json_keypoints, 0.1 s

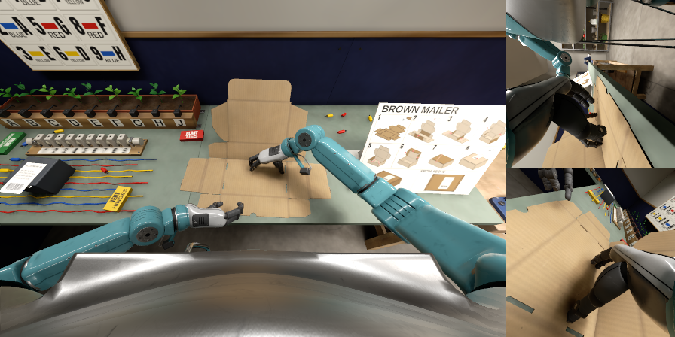R 444 -54 15, 7 2 -100, 13 99 3, 96, tips 15 -12 123, 21 106 124, 4 107 125. L 282 76 52, 65 -37 -67, 27 93 -25, 52, tips 15 -13 125, 21 -80 126, 4 -81 126. Base. Head 0 57. Camera 93 -1 566, 54 0 -84, 0 -100 0
{"right": {"points": [435.0, -56.0, 134.2, 435.9, -111.2, 12.9, 451.5, 3.7, 16.2], "thumb": [15.1, -11.8, 123.1], "index": [21.3, 106.0, 123.7], "middle": [3.8, 106.6, 125.2]}, "left": {"points": [204.2, 120.6, 131.8, 291.5, 109.8, 42.7, 272.0, 42.9, 60.8], "thumb": [14.9, -13.4, 124.6], "index": [21.0, -80.3, 125.6], "middle": [3.9, -80.7, 125.7]}, "base": [0.0, 0.0, 0.000], "head": [0.001, 0.999]}

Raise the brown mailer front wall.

{"right": {"points": [434.6, -53.4, 120.9, 433.4, -112.0, 1.3, 448.5, 3.0, 1.0], "thumb": [15.6, -9.5, 123.9], "index": [21.3, 106.1, 123.7], "middle": [4.4, 110.3, 125.5]}, "left": {"points": [208.4, 121.1, 138.6, 297.6, 109.9, 51.3, 284.9, 43.5, 76.6], "thumb": [14.8, -13.0, 124.2], "index": [21.0, -80.0, 125.6], "middle": [3.4, -81.2, 125.4]}, "base": [-0.1, -0.1, 0.000]}
